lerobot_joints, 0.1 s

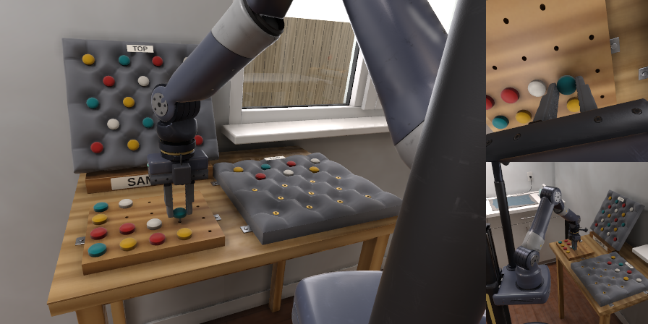R joints -53 45 84 0 51 32, 346 386 32, 0 0 -100, 36 -93 0, 28. Torso joints 542. Base. Camera -195 273 359, 93 -2 -37, -1 -100 5
{"j1.pos": -53.3, "j2.pos": 45.0, "j3.pos": 84.0, "j4.pos": 0.2, "j5.pos": 50.6, "j6.pos": 31.8, "grip.pos": 26, "t1.pos": 541.7, "forward.pos": 0.0, "left.pos": 0.0, "turn_left.pos": 0.0}

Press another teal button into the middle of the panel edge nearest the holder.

{"j1.pos": -52.7, "j2.pos": 42.3, "j3.pos": 83.4, "j4.pos": 0.2, "j5.pos": 54.0, "j6.pos": 31.2, "grip.pos": 18, "t1.pos": 541.6, "forward.pos": 0.1, "left.pos": -0.1, "turn_left.pos": 0.0}
